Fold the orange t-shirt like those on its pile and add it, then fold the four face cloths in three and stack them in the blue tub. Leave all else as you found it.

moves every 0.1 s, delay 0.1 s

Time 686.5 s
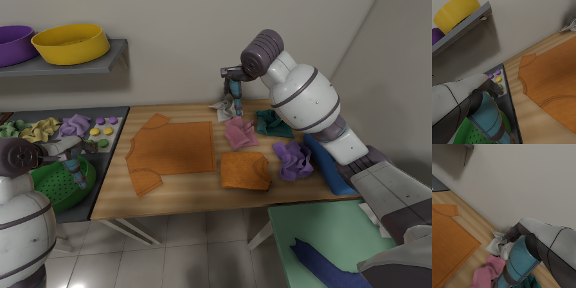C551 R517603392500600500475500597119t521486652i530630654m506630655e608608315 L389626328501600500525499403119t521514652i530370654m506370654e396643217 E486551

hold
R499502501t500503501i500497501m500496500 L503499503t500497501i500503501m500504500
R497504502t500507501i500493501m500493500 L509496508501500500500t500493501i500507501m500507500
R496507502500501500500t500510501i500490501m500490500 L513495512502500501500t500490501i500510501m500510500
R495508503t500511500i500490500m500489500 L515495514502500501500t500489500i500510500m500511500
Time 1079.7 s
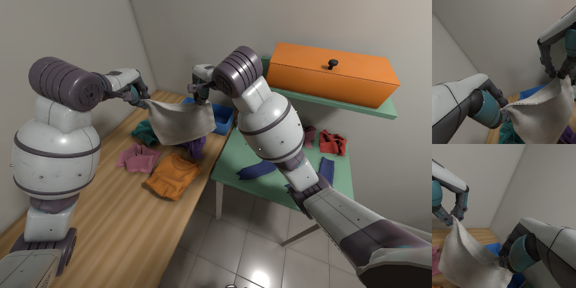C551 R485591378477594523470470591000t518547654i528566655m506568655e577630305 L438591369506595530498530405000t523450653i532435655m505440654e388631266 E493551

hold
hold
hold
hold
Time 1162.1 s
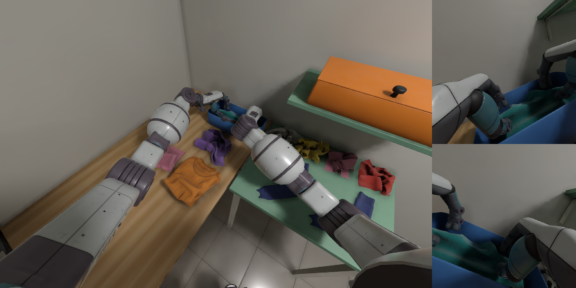C551 R545656417510589544558459571030t521533653i530583655m506583654e598637285 L511656438547587511441540430031t522468653i529417654m506416654e437615309 E493551

R502495502 L501495502
R502492503 L502492503
R502488504 L503487504e497493505
R503482504 L502482504
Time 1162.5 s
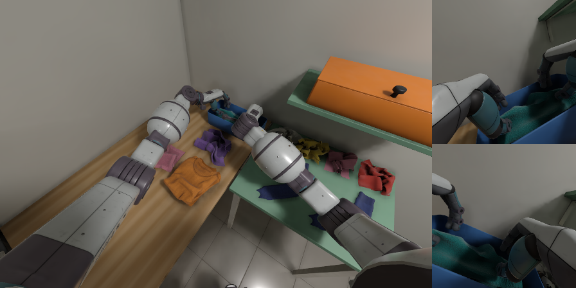C551 R546652418510589544557459571030t521533653i530583655m506583654e598636286 L512653439547587511441540430031t522468653i529417654m506416654e436613310 E493551

R503480502499500500500 L499479503
R501478499e504494507 L496478502
R500477497e504494507 L494477502499500500500
R500478496499500501500e503495506 L492478502
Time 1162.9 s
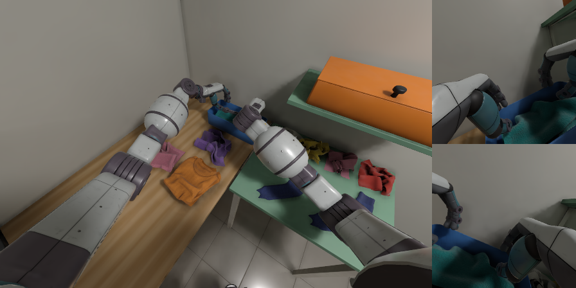C551 R547643418509590543557460571030t521533653i530583655m506583654e599634289 L510643440547588510441540430031t522468653i529417654m506416654e433611312 E493551

R499482496e502497504 L492481501
R499485497 L491485501499500501500
R499487497 L493487501
R500491498 L496492501
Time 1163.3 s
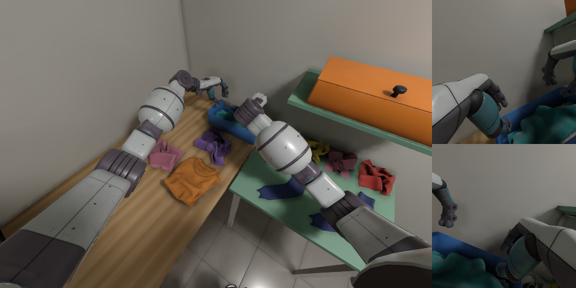C551 R546636416509590542558461572030t521533653i530583655m506583654e600633290 L507636441546588510441539429031t522468653i529417654m506416654e430608313 E493551

hold
hold
hold
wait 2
R499502499498500501500t500502500i500496500m500497500 L501501498500500501500t500496500i500503500m500503500
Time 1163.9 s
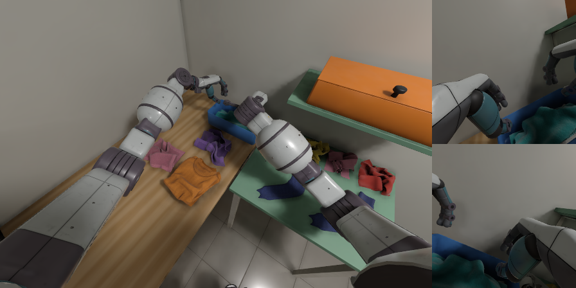C551 R546636416509590542558461572030t521533653i530583655m506583654e600633291 L507636441546588509441539429031t522468653i529417654m506416654e430608313 E493551

R499504498497499501500t500506500i500492500m500493500 L502503497499501503500t500493500i500506500m500506500
R498506497496499501500t500509500i500489500m500490500 L503505496499501505500t500490500i500509500m500509500
R498508496495499501500t500510500i500494500m500495500 L503506496499501506500t500491500i500510500m500510500
R498511496494499501500t500503500i500494500m500495500 L504509494498501507500t500493498i500504499m500502499
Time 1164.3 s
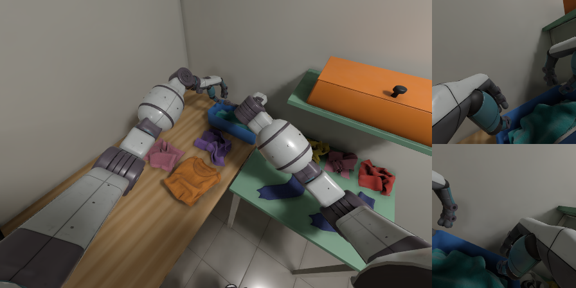C551 R545638415507593537558466574012t521541653i530574655m506574655e599633291 L508638439541591508438534430013t522458653i529425655m506425654e430608314 E493551

R498513496493498502500t500503500m500497500 L504511494498502508500t500501500i501500500m500501500
R498515497492498502500i500496499m500499500 L505514495497502509500t499500500i500502500m500502500
R499517498491498502500t501511497i500492497m500496498e499498503 L505517496497502510500t500495499i500504499m500502500
R500519499491499502500t500501500i500501500m500499500e499498503 L504519498497502510500t502481493i499513495m500506497
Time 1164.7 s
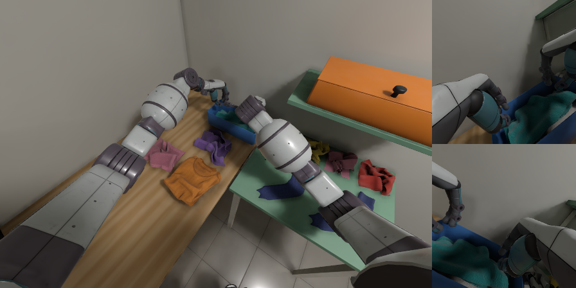C551 R544645413503596527556476579004t522545653i530568654m506572654e598633291 L509644437529596503432523430007t521456653i530429654m506428654e431605315 E493551

R501520500492499502500t500503499i500499499m500499499 L503519499497502510500t500500501i500501501m500501501
R500520500494499502500t501506498i500496499m500498499 L502521499498501507500t500501500i500499500m500501500
R500519500496500502500t500498501i500501501m500501501 L501520500499500504500t500506502i500497501m500498501
R500517500497500501500t500502500i500499500m500499500 L501519500500500502500t500504501
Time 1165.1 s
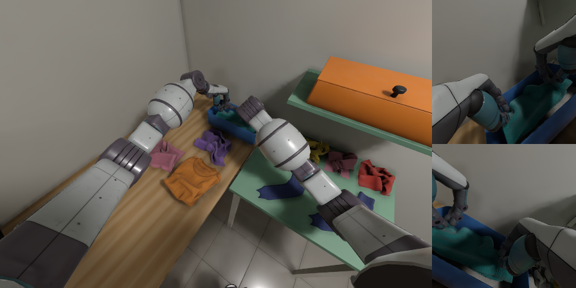C551 R544653412501598518556485581000t522550651i530566654m506569653e597634291 L509653436519598500429514431001t522452652i529431653m506430654e435604317 E493551

R500515501498500500500t500506498i499496498m500498499 L501516501500500502500t501493498i500505499m500503499
R501513501498500500500t500506498i500496498m500497499 L500515500t502483494i500512496m500506498
R501511501t500501500i500499500m500499500 L500512501500500501500t502480493i500513496m500507498
Rt500499501i500500501 L500507500t499507503i500496502m500497502
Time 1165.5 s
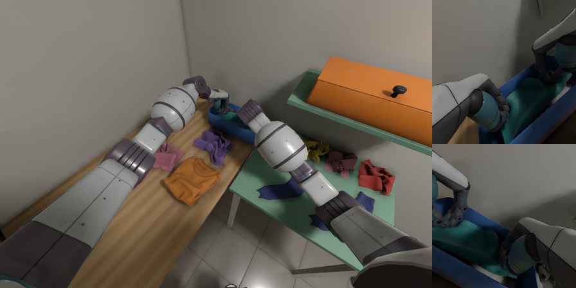C551 R545659413500599515556488582000t521551651i530566653m506568653e596634290 L510659436517598500429512431000t522447650i530434653m506434652e438604317 E493551

Rt500498501m500501501 L500502500t500506502i500497501m500496502
Lt500501501i500501500m500499501
hold
R500501500t500499500i500501500 Lt500499500i500501500m500501500
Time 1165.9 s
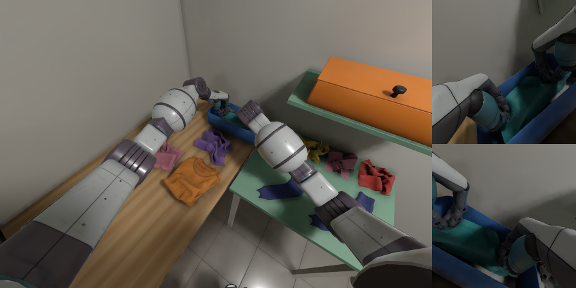C551 R545659413500599515556488582000t521549652i530566654m506569654e596635291 L510660437517599500429512431000t522450652i530433654m506432654e438604317 E493551

hold
Lt500501500
R501501500t500499500 L500501501501499500500t500501500
R503502500500500499500 L500502502502499500500t500502500i500499500
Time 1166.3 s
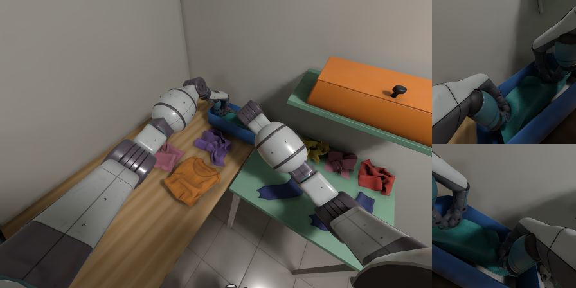C551 R545660413500599515556488582000t521548652i530567654m506569654e596635290 L510660437517599500429513431000t522451652i530433654m506432654e438604317 E493551

R504503501501501498500 L501503503
R504503501501501498500t500499501 L501502504502499499500t500501501
R506502501501501497500 L501501505503499499500
R508501501502501496500 L500501505504499499500
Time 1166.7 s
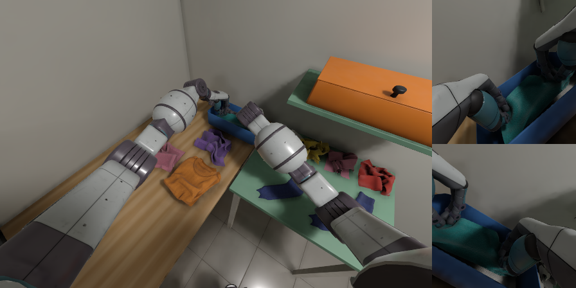C551 R547661413504599516557485581000t521547653i530567654m506569654e596635290 L510661438518598504430515430000t521452653i530432654m506432654e438605317 E493551

R509500502502502496500e506497501 L501500507505498499500
R511501502502502495500 L501500509505498498500
R512501502503502495500 L501501510506498498500
R511501502504502494500 L500500509506498498500
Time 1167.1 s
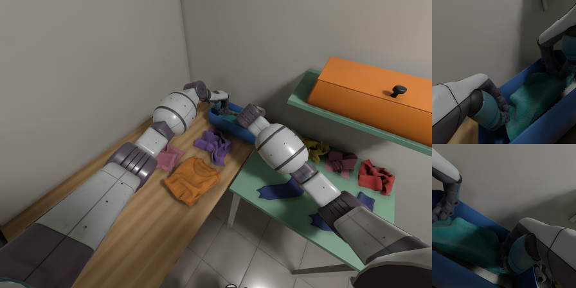C551 R552660414511598519557478579000t521547653i530567654m506569654e599634290 L510661442520597511432522430000t522452653i530432654m506433654e439607316 E493551

R507499501504502495500 L500498505505498498500
R503495500504502496500 L500494503504498497500
R500486499505501497500 L500486500
R497478498505501498500 L499478498501500498500
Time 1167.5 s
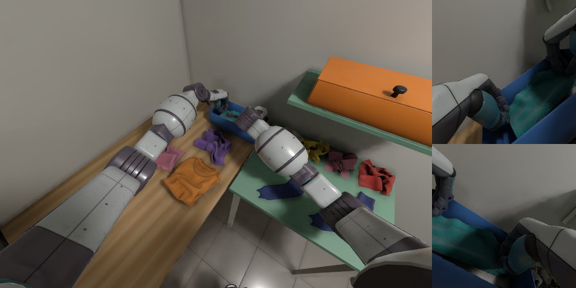C551 R554658414517595525558470576000t521547653i530567654m506569654e599634289 L511658444523596517435528429000t522452653i530432654m506432654e437609314 E493551

R495474498505500499500 L498473498501501497500t500502500i500498501m500497501e487496500
R492476498505500500500t500498500i500504500m500502500 L497476497500500496500
R491478498504500501500 L496478497500500496500t500502500
R490480498503500501500e499498505 L495481496499500497500m500499500
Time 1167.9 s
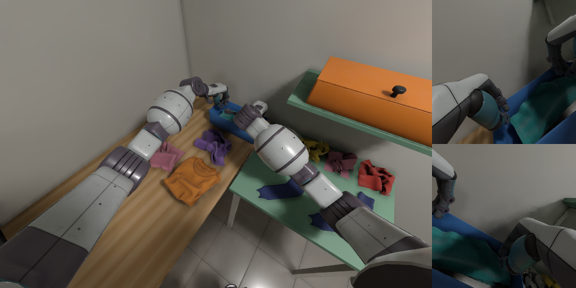C551 R551647414517593532558464573003t521546653i530570654m506570654e599634290 L510647443527594518436532430004t521454653i530430655m506430655e432608314 E493551

R490482498503500500500i500501501 L494482497499500497500
R490483498503500500500 L495483497500500497500
R491485498 L495485497
R493487498502500500500 L495488497500499498500
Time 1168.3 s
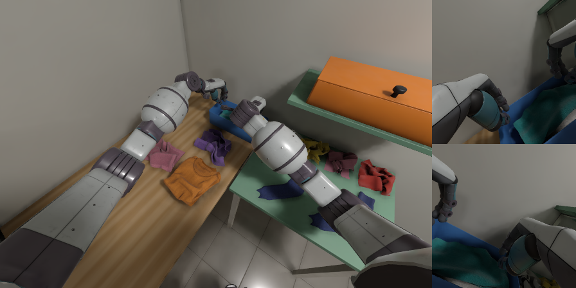C551 R547640413517592535558462572005t521545653i530571655m506570654e598633292 L507640441530594518437534430005t521454653i530430655m506429655e428609313 E493551

R495493499 L497492499
R498498499
L501500500
hold
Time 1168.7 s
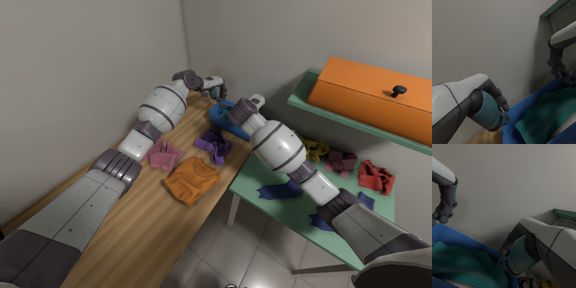C551 R545638413517591537558461571005t521545653i530571655m506570654e597633292 L507638441532593518439535429005t521454653i530430655m506429655e427609312 E493551

hold
hold
R499502503498501501500t500497500i500503499m500504500 L497499501
R498503506497502501500t500493500i500507499m500507500 L493498502500501500500
R497504508496504502500t500490500i500510500m500510500 L489497504
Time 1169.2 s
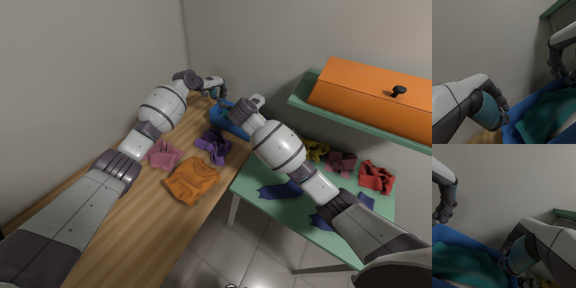C551 R545639413516592535559463571008t521544653i530572654m506572654e595633294 L506638441532593518438535429005t521454653i530430655m506429655e426608313 E493551

R496505510495505502500t500489500i500511500m500511500 L486497505501501499500
R495506513494507503500t500490500i500510500m500510500 L483496506
R494507514493508503500i500506500e477494519 L480495506501501499500
R494507515493508503500 L480494506501501499500
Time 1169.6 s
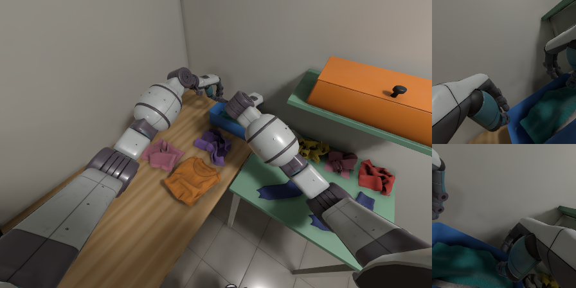C551 R544641418515595526566470569033t521531653i530585654m506585654e586632300 L500636443533593519438536431005t521454653i530430655m506429655e424607313 E493551

R495507515493507503500 L481495506501501499500
R495508512493507503500 L483496505501501499500
R496505511494506502500 L485496505
R496504508496504501500 L489496504501500499500
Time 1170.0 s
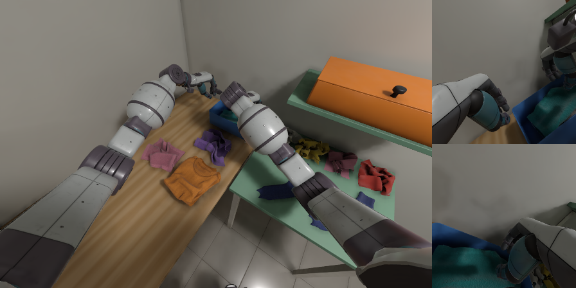C551 R541644423513598514575481564036t521529653i530586654m506587654e577629307 L492634446534592520437538432005t521454653i530430655m506429655e422605313 E493551

R497503506497503501500 L492498503
R499503503498502501500 L495499501
hold
hold
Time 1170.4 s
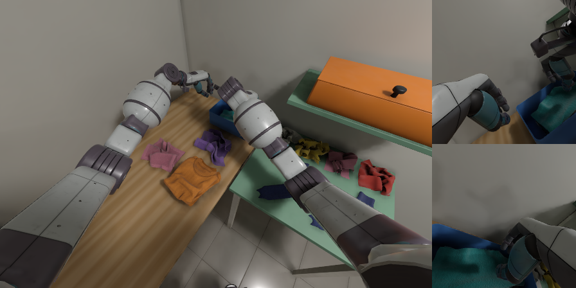C551 R540646425512599510577484562037t521529653i530586654m506587654e574628309 L489633447535591520438539432005t521454653i530430655m506429655e421605313 E493551

L500500500
R501500500
R504501497501501500500
R508502494501503500500
R511504492501505501500
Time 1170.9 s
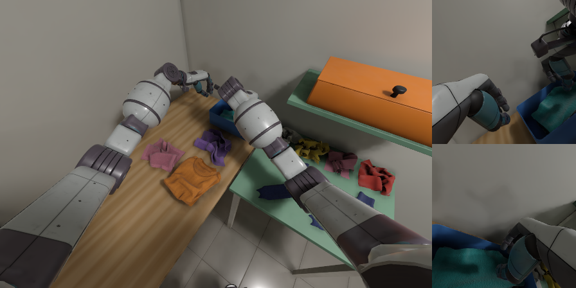C551 R541646424512599510578484561037t521529653i530586654m506587654e575628308 L489633447535591520438539432005t521454653i530430655m506429655e421605313 E493551

R512507491501505501500
R510511491501505501500
R507513493500505501500
R504515496499504502500
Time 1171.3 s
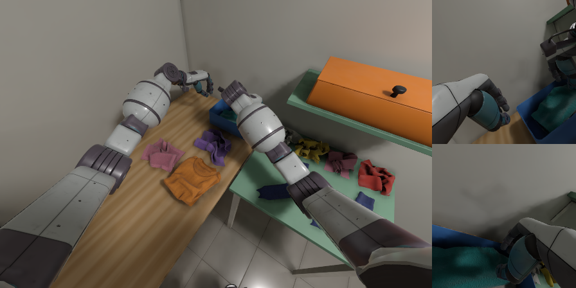C551 R546649421511599511582484554037t521529653i530586654m506587654e576631304 L489633447535591520438539432005t521454653i530430655m506429655e421605313 E493551

R502516498499502502500
R501514499499501502500e501502498
R500512499
hold
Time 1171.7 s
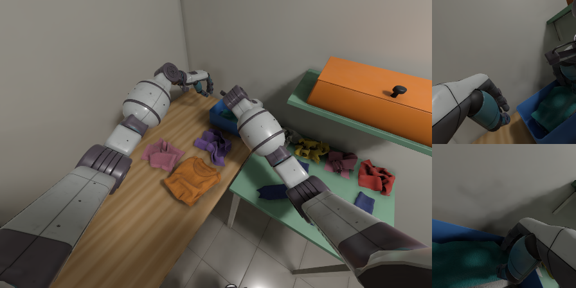C551 R546655420509599509585488552036t521529653i530586654m506587654e576632303 L489633447535591520438539432005t521454653i530430655m506429655e421605313 E493551

R500503500
hold
Rm500500501
R501499500t500502500i500499500
R501496500500499499500t500506500i500496500m500496500
